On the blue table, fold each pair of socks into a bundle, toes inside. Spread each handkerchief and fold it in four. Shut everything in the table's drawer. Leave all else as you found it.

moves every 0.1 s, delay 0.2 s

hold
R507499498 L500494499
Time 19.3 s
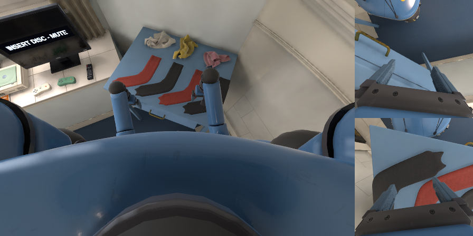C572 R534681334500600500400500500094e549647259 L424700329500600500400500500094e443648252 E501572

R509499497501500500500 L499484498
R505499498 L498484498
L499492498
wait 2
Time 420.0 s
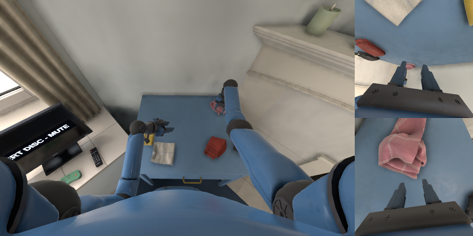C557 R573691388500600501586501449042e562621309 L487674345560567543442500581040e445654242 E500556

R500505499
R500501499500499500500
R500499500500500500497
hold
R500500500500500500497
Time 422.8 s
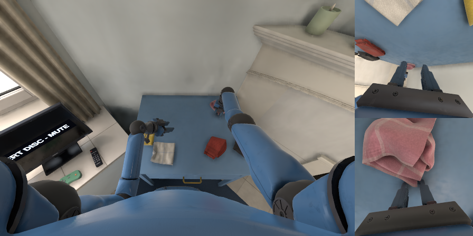C557 R573704388500600501590501457026e563615313 L487674345560567543442500582040e445654242 E500556

hold
R500503500500500500497
hold
R498504501500500501495
hold
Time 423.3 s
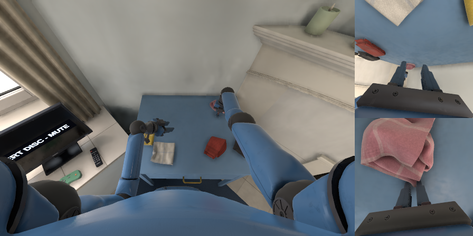C557 R574704388500600501590500457018e563615314 L487674345560567543442500582040e445654243 E500556

R498503501
hold
R498504501501500500493
R498503501501500500493
R497503500500500501495
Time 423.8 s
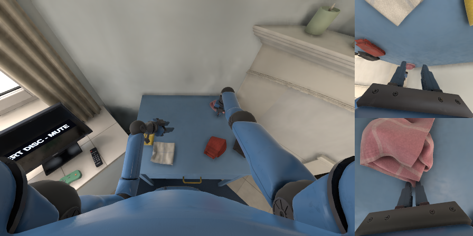C557 R574704388500600501590500457007e563613315 L487674345560567543442500582040e445654243 E500556

hold
R498504500
hold
hold
hold
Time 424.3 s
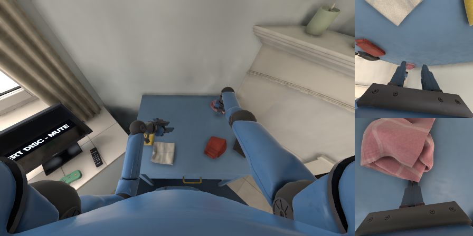C557 R574704388500600501590500457002e563613316 L487674345560567543442500582040e445654243 E500556

hold
hold
R497503500
hold
hold
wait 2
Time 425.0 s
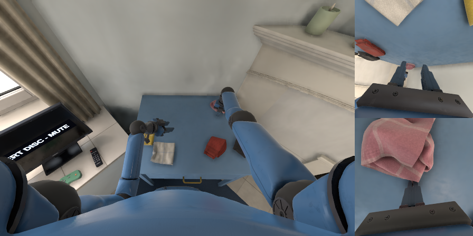C557 R574704388500600501590500457002e563613315 L487674345560567543442500582040e445654243 E500556

hold
R498495499502502502500
R495490497503504503500
R495487495503505503500
R494483495503505503500
R493475493504507505500
R491469492505510507500
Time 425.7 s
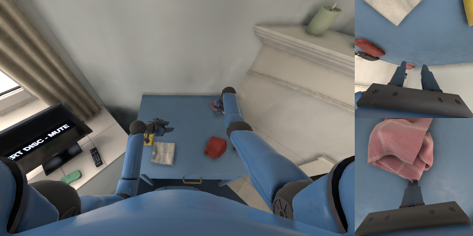C557 R572700387497600504588505453002e563623307 L487674345560567543442500582040e445654242 E500556

R490470492504512509500
R490473494503513510500
R490475496503514511500
R491477496503514512500
R491478496502513511500
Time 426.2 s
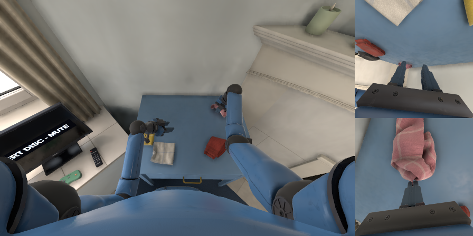C557 R568685383486598514576520438002e562633297 L487674345560567543442500582040e445654242 E500556

R491479496502511510500
R492480497502510510500
R492481496502510509500
R492480497502510508500
R492480497502509508500
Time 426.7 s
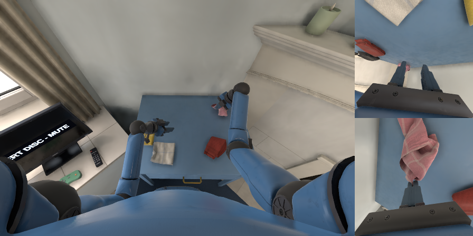C557 R563673381471593523554536424002e564637292 L487674345560567543442500582040e445654242 E500556

R492481496502509508500
R491480496502510509500
R491479496501510509500
R490479496500510510500
R490478496498509511500
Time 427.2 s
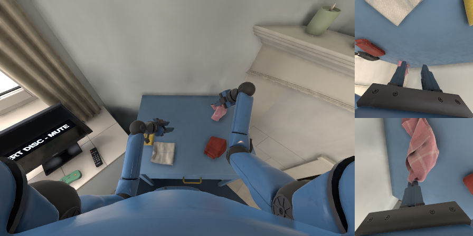C557 R558662379462586533532546417002e563640287 L487674345560567543442500582040e445654242 E500556

R490478495497508511500
R489477495497508511500
R488477495496507511500
R488477494496507510500
R488477494497507510500
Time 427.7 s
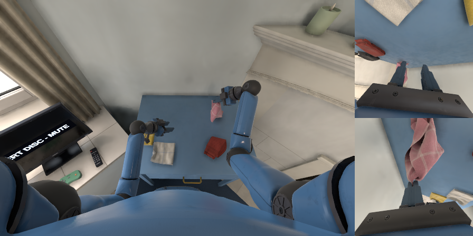C557 R553650377452579538508547412002e564641286 L487674345560567543442500582040e445654242 E500556

R488477494496508512500
R488477494496508512500
R488476494496508513500
R487477494496509514500
R487477495495510514500
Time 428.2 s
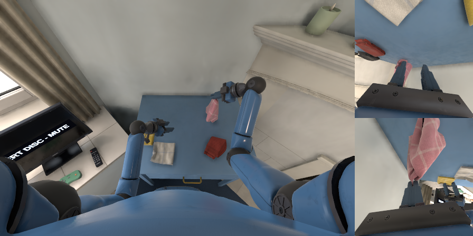C557 R546638374442571540486540409002e564641286 L487674345560567543442500582040e445654242 E500556

R486476494494510515500
R484475493494508514500
R483475492493506513500
R483474491492505514500
R484476491492505514500
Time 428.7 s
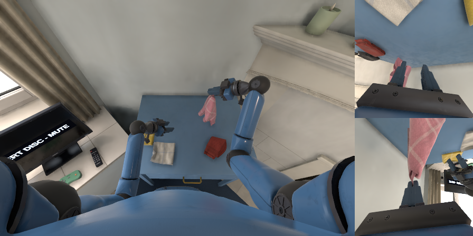C557 R539625370432559544462524411002e564641285 L487674345560567543442500582040e445654242 E500556

R487480493493505513500
R490485495495504510500
R495492497497502505500
hold
hold
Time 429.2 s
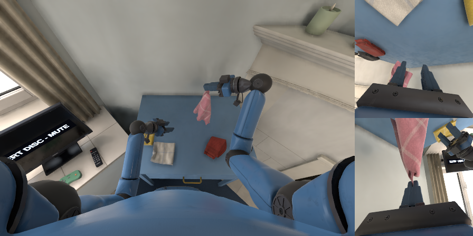C557 R531613366424548544451501413002e563641285 L487674345560567543442500582040e445654242 E500556

hold
hold
hold
hold
hold
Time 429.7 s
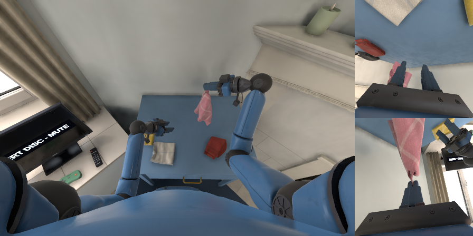C557 R530613366424547544450500413002e563641285 L487674345560567543442500582040e445654242 E500556

hold
hold
hold
hold
hold
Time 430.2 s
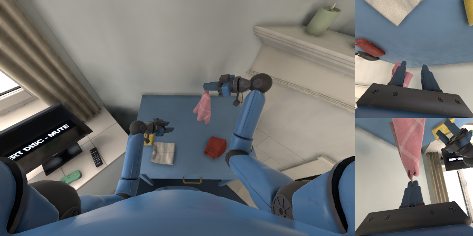C557 R530613366424547544450500413002e563641285 L487674345560567543442500582040e445654242 E500556

hold
hold
hold
hold
hold
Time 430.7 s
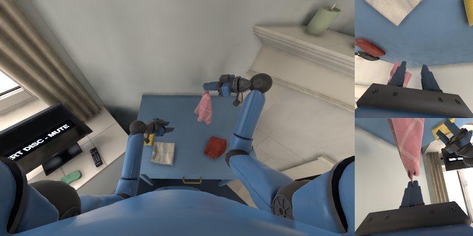C557 R530613366424547544450500413002e563641285 L487674345560567543442500582040e445654242 E500556

hold
hold
hold
hold
hold
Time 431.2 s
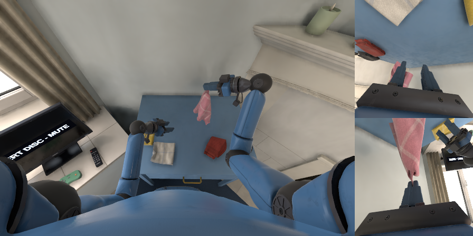C557 R530613366424547544450500413002e563641285 L487674345560567543442500582040e445654242 E500556

hold
hold
hold
hold
hold
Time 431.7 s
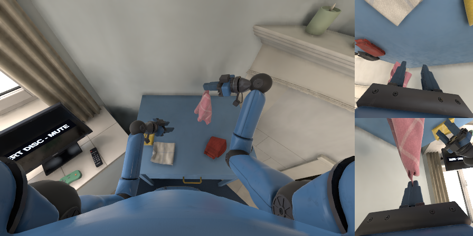C557 R530613366424547544450500413002e563641285 L487674345560567543442500582040e445654242 E500556

hold
hold
hold
hold
hold
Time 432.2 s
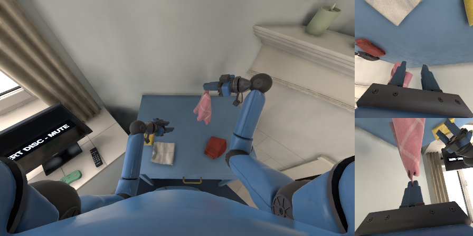C557 R530613366424547544450500413002e563641285 L487674345560567543442500582040e445654242 E500556

hold
hold
hold
hold
hold
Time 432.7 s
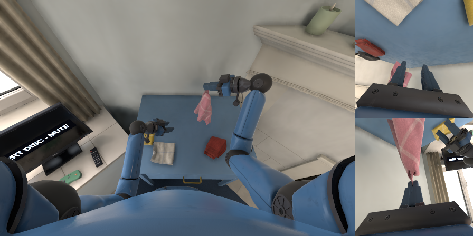C557 R530613366424547544450500413002e563641285 L487674345560567543442500582040e445654242 E500556

hold
hold
hold
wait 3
R499500500 L498500501
R497505500500500499500 L492500503499501500500
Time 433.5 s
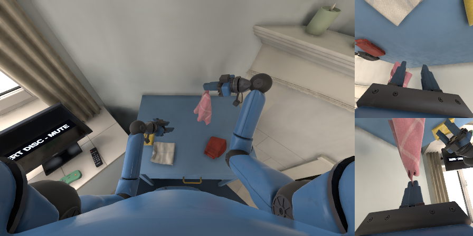C557 R530613366424547544450500413002e563641285 L487674345560567543442500582040e445654242 E500556

R495510500 L484500505499502501500
R493514501499500498500 L477501506498504503500
R491516501498500498500 L474501508498505503500
R490517501498500498500 L472501509498504503500
R490519500499500498500 L472501510498504503500
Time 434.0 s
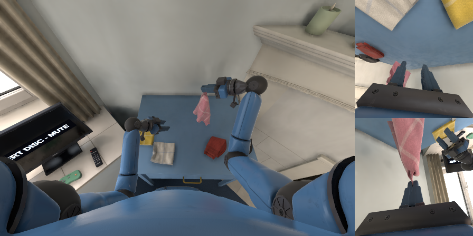C557 R528617366425549543450500413002e561642284 L480674347560570539446500584040e445654246 E500556

R489518499499500498500 L473501509498505504500
R489518499499500497500 L475501509498504504500
R487518499499499497500 L477502510498503503500
R485519498498499497500 L478503511499503502500
R483520498498499497500 L478503511499504502500
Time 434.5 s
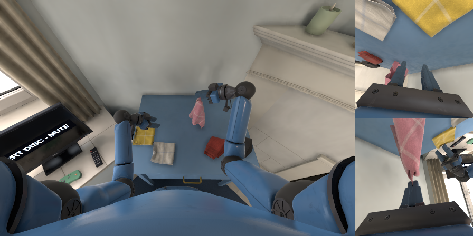C557 R522628366427554542451501413002e558645279 L465675352559574532452500588040e442652256 E500556

R482520497498499497500 L479504510499504502500
R481519496498499497500 L481504510499503502500
R480519496499499498500 L483504511499502502500
R480519495499499498500 L486504511499503503500
R481520493498499497500 L489504510499503503500
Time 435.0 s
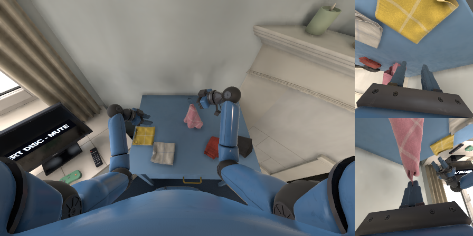C557 R512639364429559538453500412002e553647275 L454677358558577526458500591040e438650266 E500556

R481519492498499497500 L492504511499502502500
R481517492499499498500 L494503511
R480517491499499498500 L496502510500501501500
R479517490499499497500 L496502509500501502500
R479517490499499497500 L496502508500501502500
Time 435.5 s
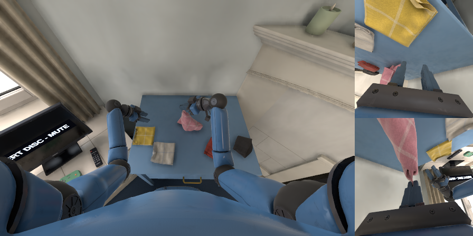C557 R501649361431563535455500411002e550649270 L449679364557579523462501593040e435647274 E500556

R480517490498499498500 L496502508500501502500
R482517491498499498500 L497502508499501502500
R484517492499499497500 L497502508
R488518492499500497500 L498502508499501501500
R492518489498501497500 L499502507499501502500
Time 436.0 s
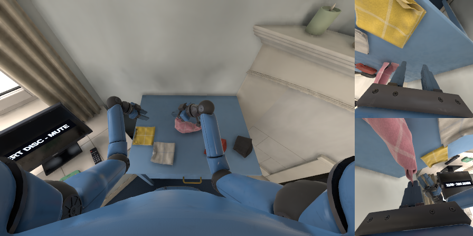C557 R491659356434568532456500410002e547650266 L447681369555581521464500593040e434644279 E500556

R497519484498502497500 L503501509500502502500
R501519479498503497500 L507502510500502502500
R503518478498504497500 L509502509500502502500
R503514481498504497500 L508501507
R502508488 L504500504500501501500
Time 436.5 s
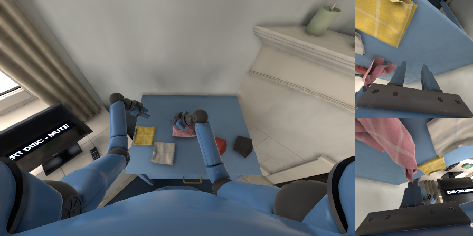C557 R488669347439573532453500412002e547652258 L448682374553583518467500594040e434641285 E500556

hold
hold
hold
hold
hold
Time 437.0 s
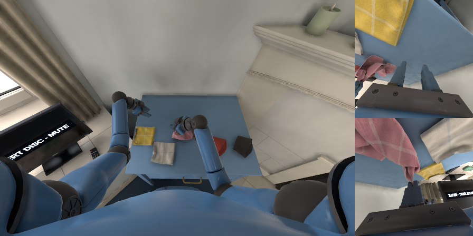C557 R489672343442574533451500413002e548653252 L450682375552584517468500595040e435640287 E500556

hold
L500500500
hold
hold
hold
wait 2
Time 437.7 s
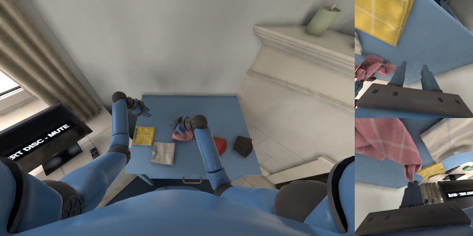C557 R489672343442574533451500413002e548653252 L450682375552584517468500595040e435640287 E500556

hold
hold
hold
hold
hold
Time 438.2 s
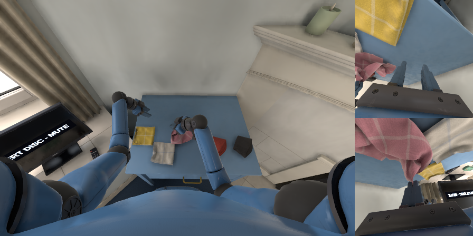C557 R489672343442574533451500413002e548653252 L450682375552584517468500595040e435640287 E500556

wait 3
R505500499 L503500498502504503500
R511500498500501500500 L506501496504508505500
R516499497501501501500 L508502494505511506500
R518499497501501501500 L509502493506512508500
R519500497500502501500 L510502492507514509500
R519500497500502501500 L510502492508514509500
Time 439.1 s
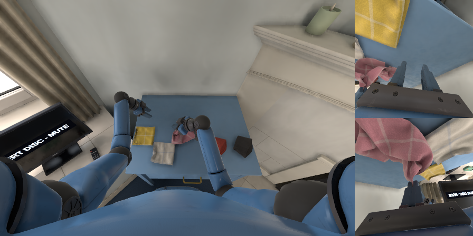C557 R493672343442574534450500413002e549653250 L452683374548586516479494597040e437641286 E500556

R519500497 L511501493508514508500
R518499497501501501500 L511502492506514508500
R515500497 L511502493505514508500
R513500498500501501500 L510502493504514507500
R512499499500501500500 L510502493503515507500
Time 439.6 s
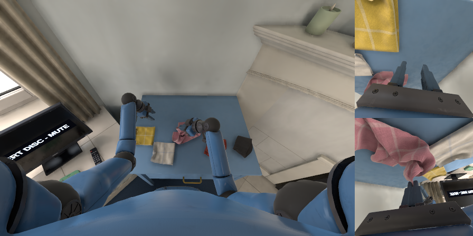C557 R503672341441572536448500414002e551654245 L457684370538591517507479598040e441644281 E500556

R511500499500501500500 L511502493503515507500
R510500498500501500500 L512502493503515506500
R510500498500502500500 L512502493502514506500
R510500498 L512501494502513506500
R510500499 L512501494502513506500
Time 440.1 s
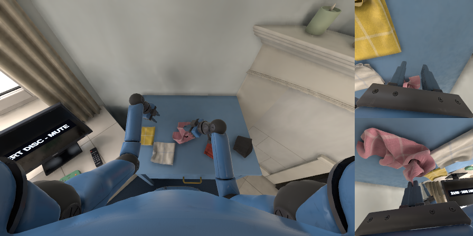C557 R510672340441572537447500415002e552654243 L463685366530594513537476590040e445645280 E500556

R509500499500501501500 L512502494502513506500
R508500499 L512502493502513505500
R508500499500501500500 L512502493502513505500
R508500499500501500500 L512502493503514506500
R507500499501501500500 L512502493503515507500
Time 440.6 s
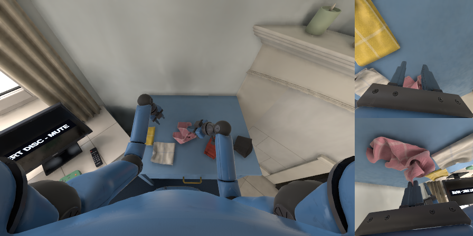C557 R515672340441571539445500416002e552654241 L470686363522597510561478576040e449645279 E500556

R507500499501501500500 L512502493502515507500
R507500499500501500500 L513503492501515506500
R507500499 L514503491500515505500
R507500499 L515504491499516504500
R506501499 L516504490498517504497
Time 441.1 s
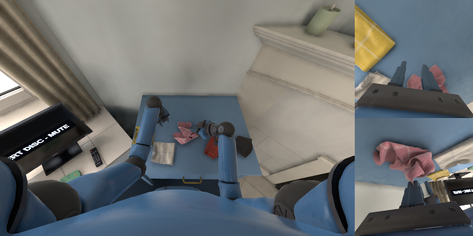C557 R519672339442571540444501417002e552654239 L477688359513599509582484555040e453646277 E500556

R506501500 L515505490498518505500
R506500500 L515505490498518506500
R505500500 L514505490498517505500
R505500500 L513505491498515504500
R504500499 L511504492499513503500
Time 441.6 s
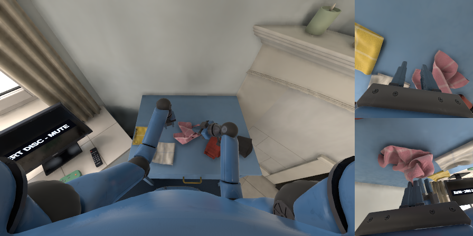C557 R523673339442571540444500417002e552654239 L485690354506600503596494526037e457645277 E500556

R503500499 L508502494499510503500
L504501497499506502500
hold
hold
hold
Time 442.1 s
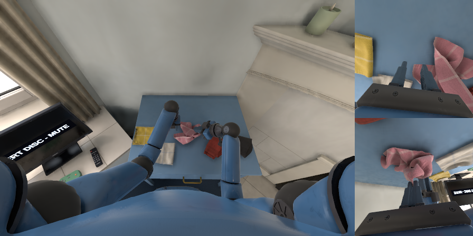C557 R524673339442571540444500417002e552654239 L490692350500600500600500505037e460644277 E500556

hold
L503503496501499499500
L505506491501498499497
L506508488500498499500
L506510488
L505512490500499498500
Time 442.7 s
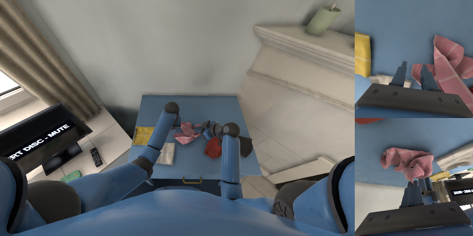C557 R524673339442571540444500417002e552654239 L491694348501600501600499506037e460645275 E500556

L504513492500498498500
L503513494
L503512496
L501508498
hold
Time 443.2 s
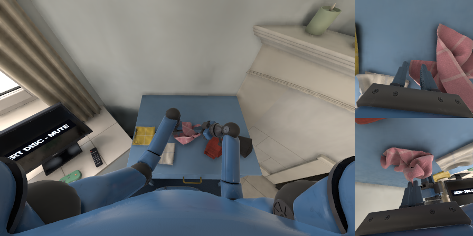C557 R524673339442571540444500417002e552654239 L494700343503600501600497509034e459647271 E500556

hold
hold
L500500499
L500501499
L501501500500500500492
L502501500
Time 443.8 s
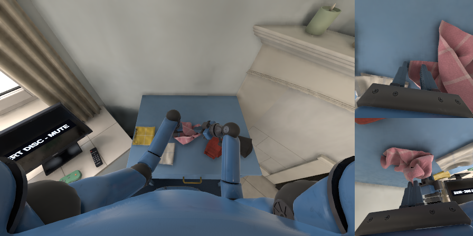C557 R524673339442571540444500417002e552654239 L494702343503600500600497509034e459647270 E500556

L504500500500500500485
L504500500
L504500501500500500488
L504499500
L504499500500500500487
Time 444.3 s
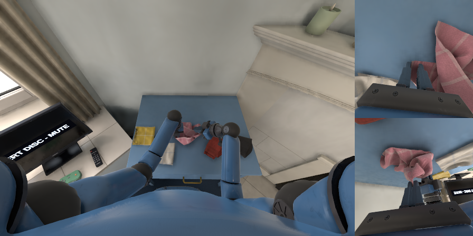C557 R524673339442571540444500417002e552654239 L496703343503600500600497509013e460647271 E500556

L504499501
L503500500
L501501500
L500502500
L500503500
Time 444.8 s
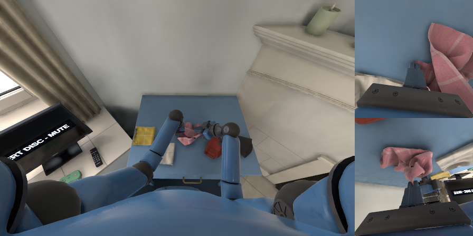C557 R524673339442571540444500417002e552654239 L498703343503600500600497509002e461647271 E500556

hold
hold
hold
hold
hold
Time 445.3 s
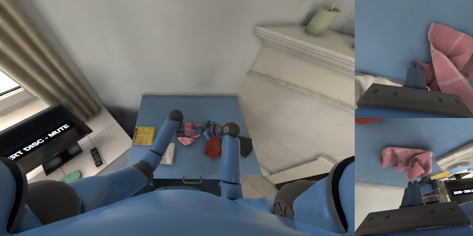C557 R524673339442571540444501417002e552654239 L498703343503600501600497509002e461647272 E500556

R500495502500500501500 L496496501501495499500
R501491504 L492488503503490499500
R501488505500500501500 L489481504504486499500
R501486504501501501500 L487477504504484499500
R501485504501501502500 L486475505505483498500
R501484505501500502500 L487475505505483498500
